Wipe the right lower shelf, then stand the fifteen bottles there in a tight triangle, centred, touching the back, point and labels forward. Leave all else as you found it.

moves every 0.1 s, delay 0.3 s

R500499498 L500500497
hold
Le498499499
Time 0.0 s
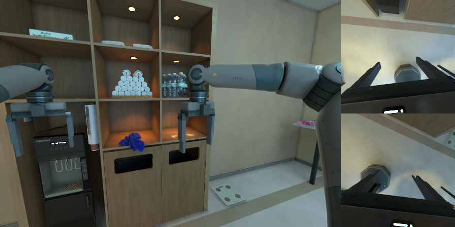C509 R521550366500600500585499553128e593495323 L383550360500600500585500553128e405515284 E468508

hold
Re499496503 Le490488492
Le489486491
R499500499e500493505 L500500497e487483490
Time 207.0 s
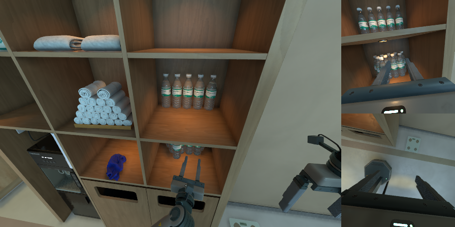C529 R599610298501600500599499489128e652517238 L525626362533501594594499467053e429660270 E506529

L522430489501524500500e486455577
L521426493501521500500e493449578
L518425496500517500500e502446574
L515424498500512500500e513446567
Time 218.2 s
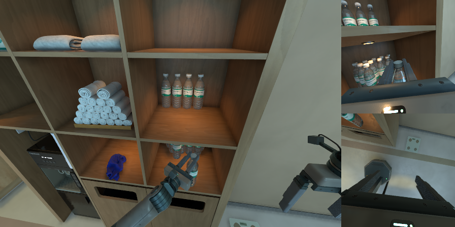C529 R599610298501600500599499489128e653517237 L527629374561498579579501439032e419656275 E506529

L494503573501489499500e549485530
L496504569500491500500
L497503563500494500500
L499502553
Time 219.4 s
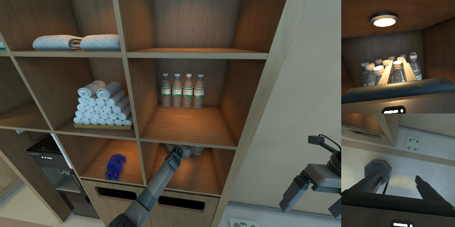C529 R599610298501600500599499489128e652517237 L525636428541498591591501459032e451646295 E506529

hold
L499497499502500500500
L498498499501500500514
hold
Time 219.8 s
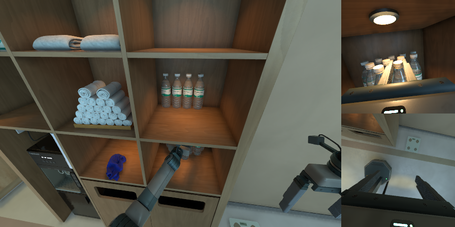C529 R599610298501600500599499489128e652517237 L525637429541498591591500459032e451646295 E506529

hold
hold
L499499498
L496499491
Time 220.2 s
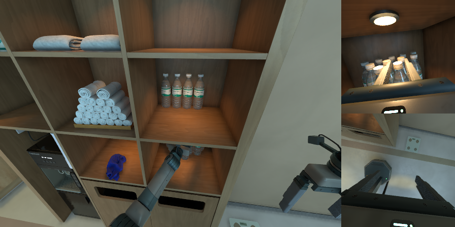C529 R599610298501600500599499489128e652517237 L525637429541497591591501459046e452646296 E506529

L492498482499500500507
L487497467498500500500
L485496453497501500500
L492495439498502500500e463520471
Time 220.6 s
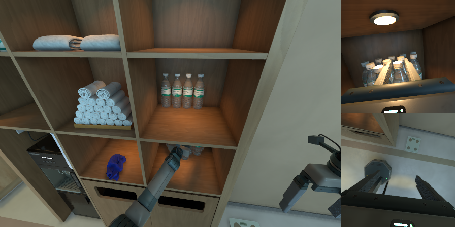C529 R599610298501600500599499489128e652517237 L524637428541497591591501459046e451646295 E506529

L500493432499504500500
L508492427500505500500
L511491426500505500500
L512491426500506500500
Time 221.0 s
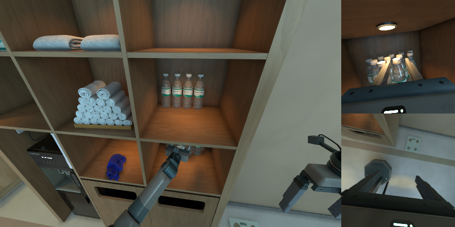C529 R599609298501600500599499489128e653517237 L521636413542500591591500458053e441651289 E506529

L512490426500506499500
L512489426501506499500e487512462
L512487427501506499500
L514481429501506500500
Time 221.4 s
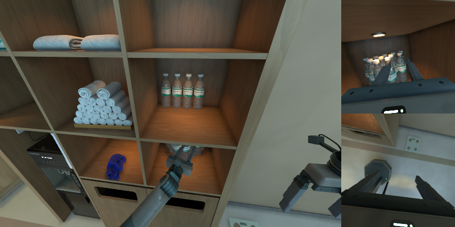C529 R599609298501600500599499489128e652517237 L524633391547500588588500453053e434657277 E506529

L516474433500506500500
L518462441500507500500
L520452450500507500500
L521442464501507499500e514494527
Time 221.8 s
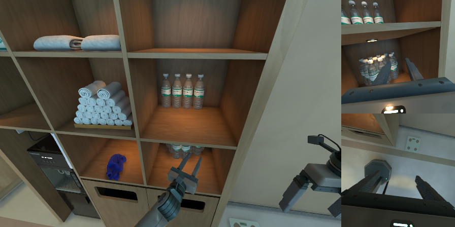C529 R599610298501600500599499489128e653517238 L529629368552500585585500448053e430661265 E506529

L522436476501506499500e522489541
L520432486500506500500e529483551
L518429492500505500500e534478555
L514427496500504500500
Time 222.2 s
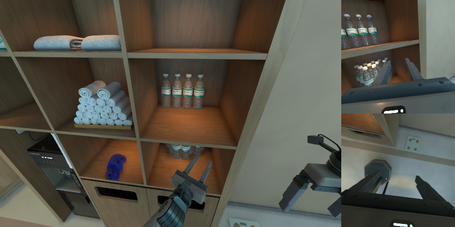C529 R599610298501600500599499489128e652516238 L535614353558500581581500442053e431661265 E506529

L509426498
L502426501
L496426505500499500500
L490429513500497500500e536457554
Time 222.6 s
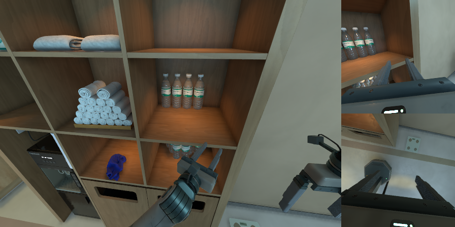C529 R599610298501600500599499489128e652516238 L541589351562500578578499438053e445653285 E506529

L487432522500496500500
L487440536501495500500
L488449548500495500500
L490459557500495500500
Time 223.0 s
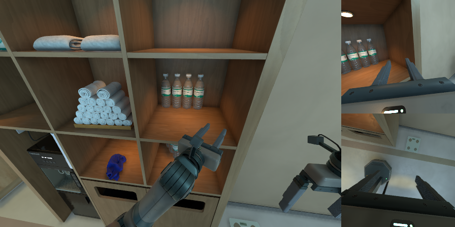C529 R599610298501600500599499489128e652516238 L540569353561500579579499439053e455644297 E506529

L491468563500496500500
L493476567500496499500
L495482570501496499500
L496486571501496499500e490475522
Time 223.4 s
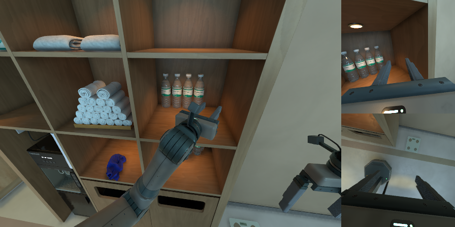C529 R599610298501600500599499489128e652516238 L537553368557500582582500443053e460630312 E506529

L496489572501497500500e491475521
L496491572500497500500e493473520
L496492572500497500500e496472519
L497492572500496500500e498470519
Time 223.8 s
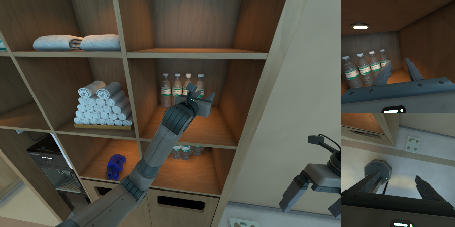C529 R599610298501600500599499489128e652516237 L537548391554500584584500446053e458621320 E506529

L497492572
L497493567501497500500
L497494560501497499500
L497495547
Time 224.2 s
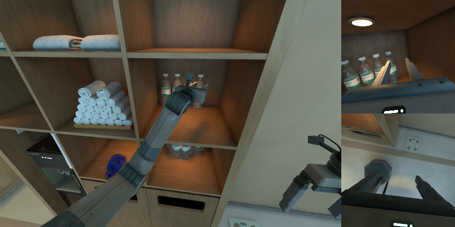C529 R599610298501600500599499489128e652517237 L537545417550500586586500450053e457609328 E506529

L498496534500498500500
L498497521
L498499513500499500500
hold
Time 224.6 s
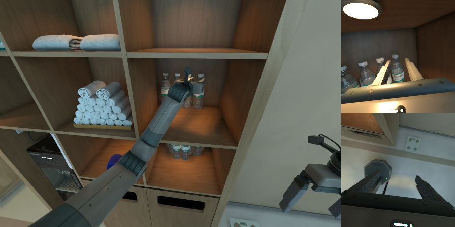C529 R599610298501600500599499489128e652517237 L536543433548500588588499452053e457602332 E506529

hold
L498499500
hold
hold
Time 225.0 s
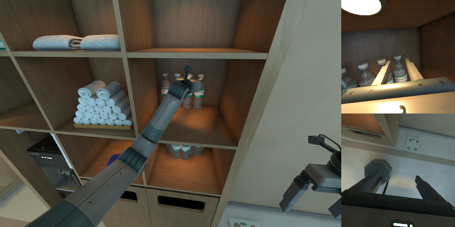C529 R599609298501600500599499489128e652517237 L536543438548500588588500452053e458598333 E506529

hold
hold
hold
L499500499
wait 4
L501498503
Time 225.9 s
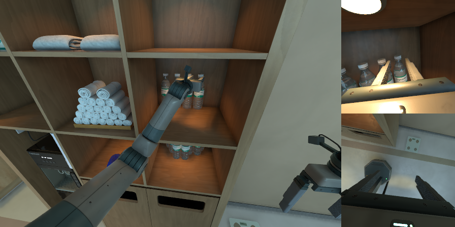C529 R599610298501600500599499489128e652517237 L536543438547500588588499453053e458598333 E506529

L504498510
L510496520
L514495529
L516495531
L515497530
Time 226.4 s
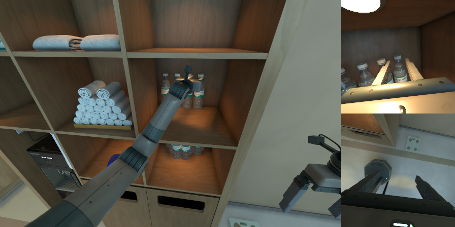C529 R599609298501600500599499489128e652517237 L537543439547500588588499453053e459598333 E506529

L512498523
L508498517
L504498511
L502498507
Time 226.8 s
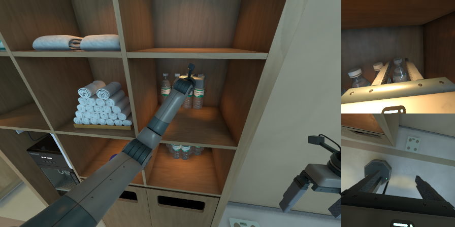C529 R599610298501600500599499489128e652517237 L542542449548500588588499452053e464589335 E506529

hold
hold
hold
L499499499500500500473
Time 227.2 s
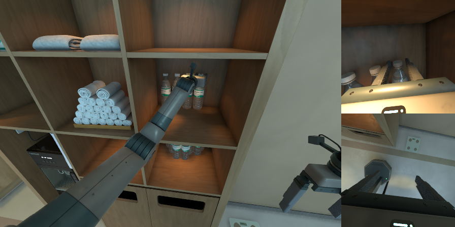C529 R599609298501600500599499489128e652517237 L545542454547500588588499453053e466584336 E506529

hold
hold
L498499498
L498498498
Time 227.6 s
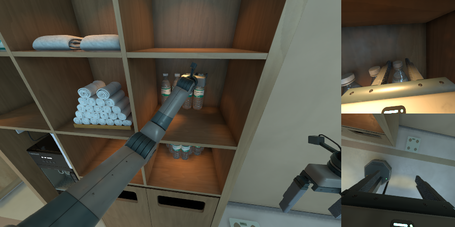C529 R599609298501600500599499489128e652517237 L545542455547500588588499453041e467583336 E506529

L498493496500500500492
L498487493
L498483484
L497481471501501500500
L497485456501502499500
L496490445501503499500
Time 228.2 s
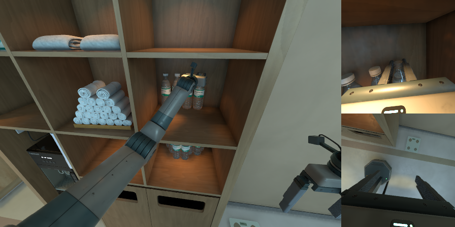C529 R599610297501600500599499489128e652517237 L545542454547501588588499453031e467582336 E506529

L497493442501503499500e490532492
L497495445501503500500
L497496455
L498496467
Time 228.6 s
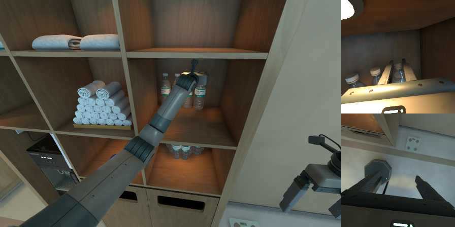C529 R598609297501600500599499489128e652517236 L545537441549501587587499451031e464591334 E506529

L498497479
L499497489501501499500
hold
hold
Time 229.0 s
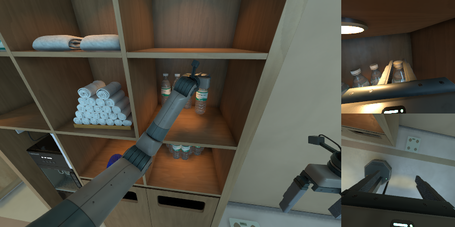C529 R599610297501600500599499489128e652517237 L544537428551501586586500449031e462597332 E506529

L498497498
hold
hold
hold
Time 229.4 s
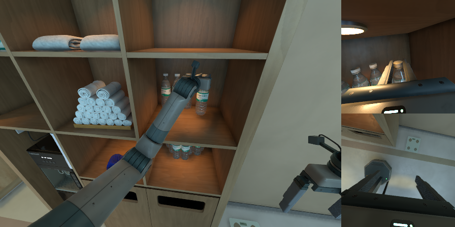C529 R599610297501600500599499489128e652517237 L544537426551500586586500449031e462598332 E506529

L498496498
hold
hold
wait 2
L499497497e490493506
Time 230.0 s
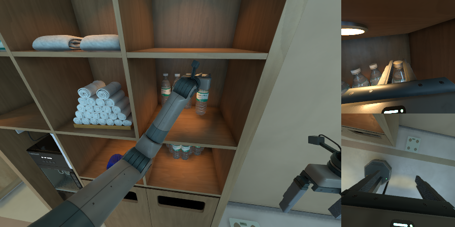C529 R599610297501600500599499489128e652517237 L544537426551500586586499449031e462598332 E506529

Le479486511
Le470479515
Le467476515
Le467473515
Le468471514
L497498493e474478510
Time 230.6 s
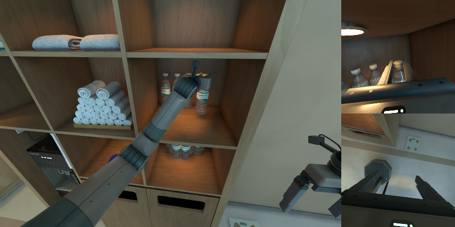C529 R598609297501600500599499489128e652517237 L544537426551500586586500449031e457595335 E506529

L496498485e482489505
L494498470e487501501
L492497454e489510498
L491497440501502500500
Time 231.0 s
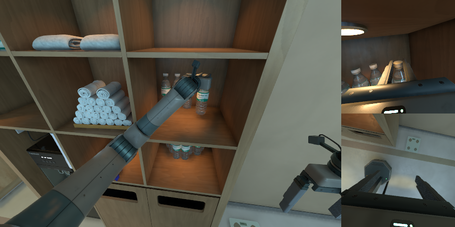C529 R599609297501600500599499489128e652517236 L544537426551500586586499449031e447587339 E506529

L490496430501503500500
L490495426500506499500
L490494423500508499500e487513496
L490494423500510499500e485509497
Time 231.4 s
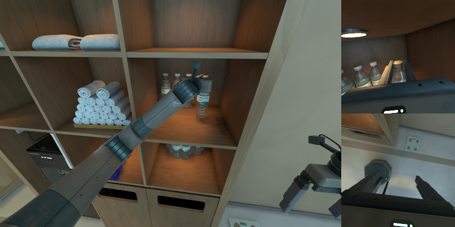C529 R599609297501600500599499489128e652517236 L543537414552500586586500448031e442588339 E506529

L491494422501510500500e486506498
L491494422501511500500e488503499
L491495422501511500500
L492499423500512500500
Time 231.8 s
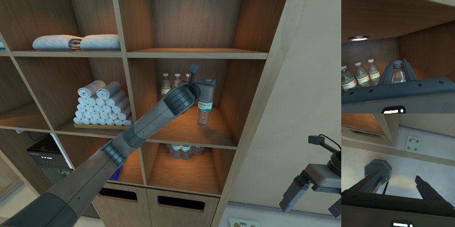C529 R599609298501600500599499489128e652517237 L540536391558500582582499442031e438593338 E506529

L492505424500512500500
L494519433500513500500
L495536445501513500500
L498552463501512499500e469552474
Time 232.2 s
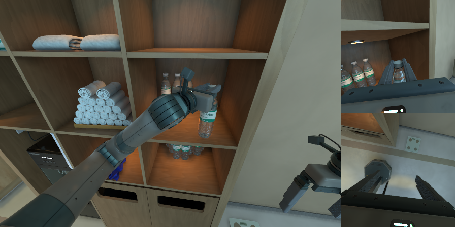C529 R599609298501600500599499489128e653517237 L537535367567500574574499433031e435594338 E506529

L499564480501511499500e460560465
L500570493500510499500
L501573499500509500500
L501574501500507500500
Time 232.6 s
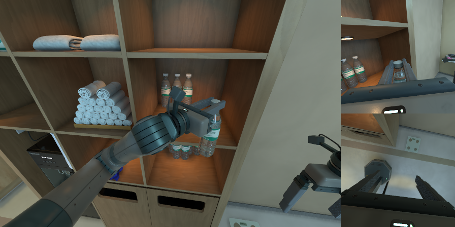C529 R599609298501600500599499489128e652517237 L536545349577500564564500423031e430603334 E506529

L501574501
L500574500500501500500e474546451
L499574500500498500500
L498574500500495500500
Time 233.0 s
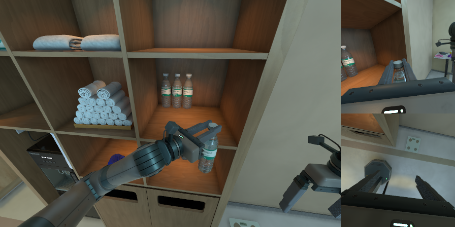C529 R599610298501600500599499489128e653517237 L537568347583499556556499417031e417622320 E506529

L496573499500491500500
L496573503500487500500
L496571510500483500500e524549427
L497565524501480500500e536542433
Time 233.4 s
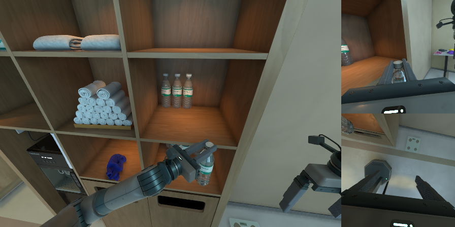C529 R599610298501600500599499489128e653517237 L537592348582499557557499418031e410637304 E506529

L499557539501478500500
L500545554501478500500
L501533564500479500500
L502521571500480499500e565504495
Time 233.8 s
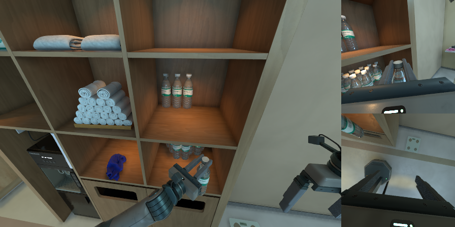C529 R599609298501600500599499489128e653517237 L536617354570499571571500430031e419656277 E506529

L503512574501481499500e567496507
L504507575501482499500
L504504576501482499500e569484519
L504503574501484499500e559478531
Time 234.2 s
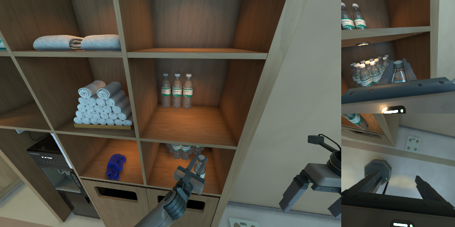C529 R599609298501600500599499489128e652516238 L537628371555499584584500445031e433659271 E506529

L504503572501486499500e546472543
L503503569500489499500e534469549
L501502566500492499500e528467549
L500500558500495499500e523469543
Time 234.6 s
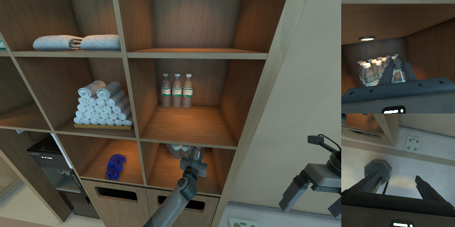C529 R599610298501600500599499489128e652516237 L539632395537497593593500463031e454656276 E506529

L499499548e518472537
L500498536
L499498527
L499498516
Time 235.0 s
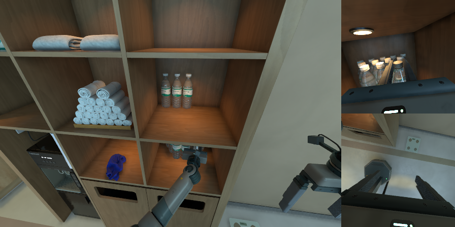C529 R598610298501600500599499489128e652516237 L540635416528497596596500472031e463647289 E506529

L499500507
L498501501
hold
hold
